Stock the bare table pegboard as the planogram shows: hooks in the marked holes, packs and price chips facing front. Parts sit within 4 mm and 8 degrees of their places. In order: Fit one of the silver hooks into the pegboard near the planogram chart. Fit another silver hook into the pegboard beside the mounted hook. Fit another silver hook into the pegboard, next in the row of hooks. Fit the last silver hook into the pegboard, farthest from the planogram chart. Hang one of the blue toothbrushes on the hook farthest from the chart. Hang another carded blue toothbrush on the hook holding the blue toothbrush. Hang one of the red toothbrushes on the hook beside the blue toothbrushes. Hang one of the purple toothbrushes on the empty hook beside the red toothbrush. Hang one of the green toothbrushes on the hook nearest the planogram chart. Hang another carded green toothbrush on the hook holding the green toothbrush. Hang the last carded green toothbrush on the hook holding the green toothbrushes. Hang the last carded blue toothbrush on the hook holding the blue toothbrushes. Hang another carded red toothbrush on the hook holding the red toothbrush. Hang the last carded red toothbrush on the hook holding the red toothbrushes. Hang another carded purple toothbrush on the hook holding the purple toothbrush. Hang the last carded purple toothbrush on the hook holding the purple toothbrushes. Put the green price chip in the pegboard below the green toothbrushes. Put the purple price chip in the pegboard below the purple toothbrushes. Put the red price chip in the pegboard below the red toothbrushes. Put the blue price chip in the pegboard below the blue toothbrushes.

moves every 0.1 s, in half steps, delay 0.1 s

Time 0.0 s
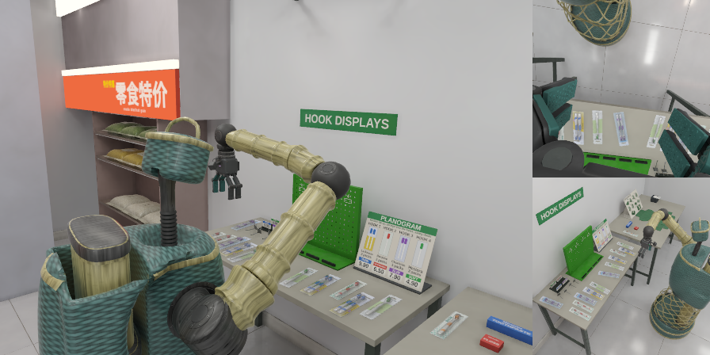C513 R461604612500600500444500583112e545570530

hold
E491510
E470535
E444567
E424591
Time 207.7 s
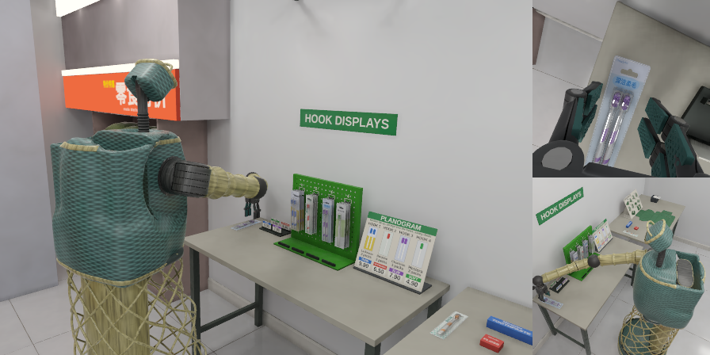C513 R481696838500600500575500433056e487623719

R498536497
R499530498
R499520498
R500508500
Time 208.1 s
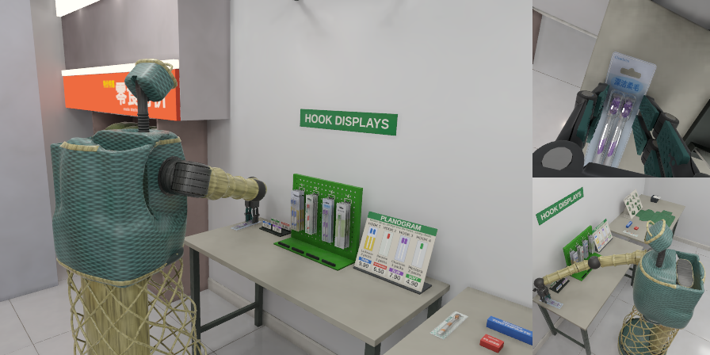C513 R481702837500600500575500433045e486625719

hold
R497500502
R496500501500500500484
hold
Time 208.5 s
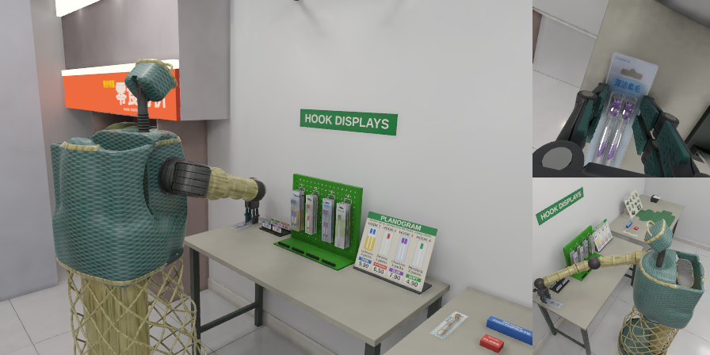C513 R481703837500600500575500433045e485626719

R503500498
hold
hold
R496500501500500500497
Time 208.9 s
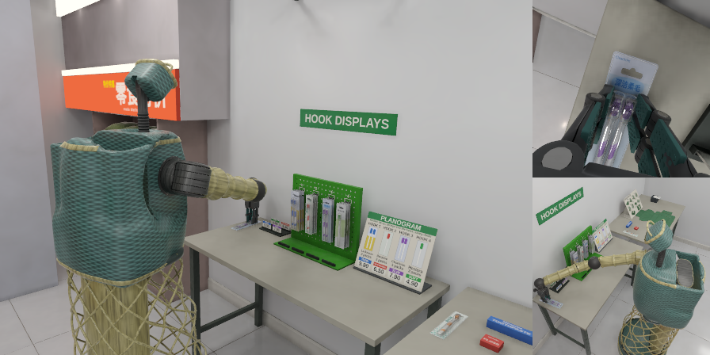C513 R481703837500600500575500433031e486626719

R498500501
R500500500
hold
hold
hold
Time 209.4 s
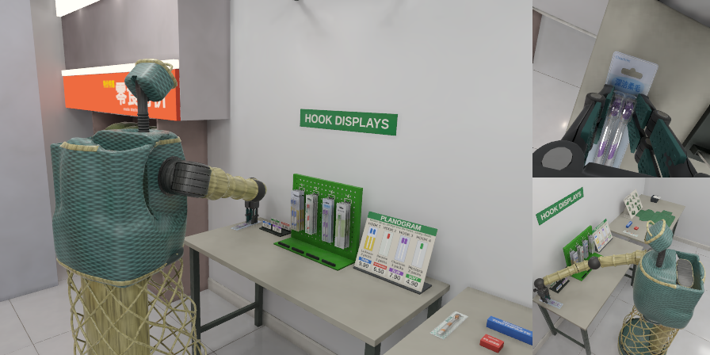C513 R481703837500600500575500433031e485626719

hold
R498500501
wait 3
R499490498
R496478498
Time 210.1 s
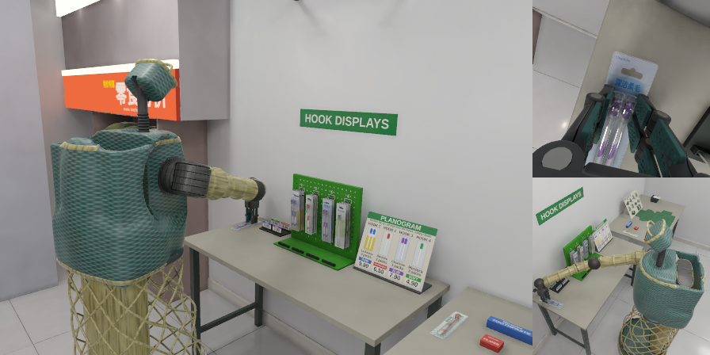C513 R481703837500600500575500433031e485626719

R493458486504500495500
R489442469508502490500
R491438451511502488500e590496444
R489442437514502486500
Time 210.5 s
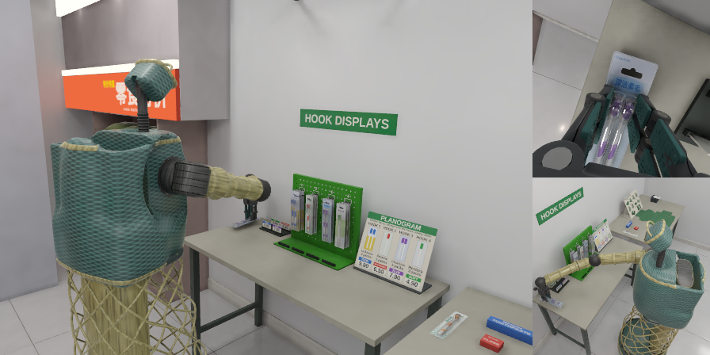C513 R479695834504600503574499433031e495624714

R494446422516502484500
R503444408518502481500
R517448397519502478500
R529452389519502478500e592486404
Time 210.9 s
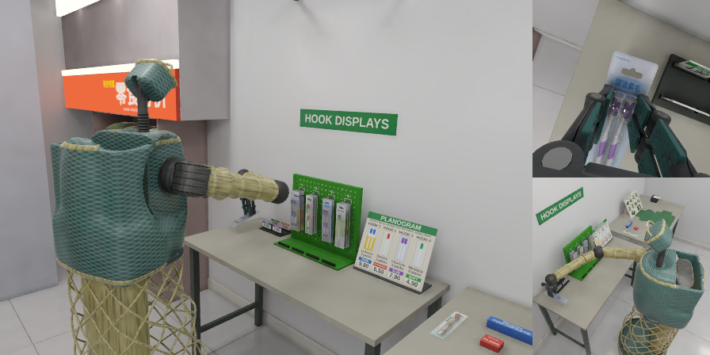C513 R478681815520596518573498432031e521620694

R537456383520502477500e586490399
R543460384522502478500
R547462387520502477500
R549466387520502477500
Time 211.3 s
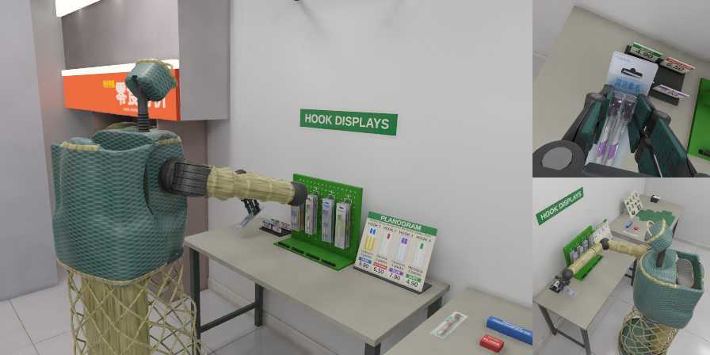C513 R485673793534589532572497430031e535618677

R552468388520502477500e559488390
R558470389520502477500
R561470389522504476500
R562472391522504475500
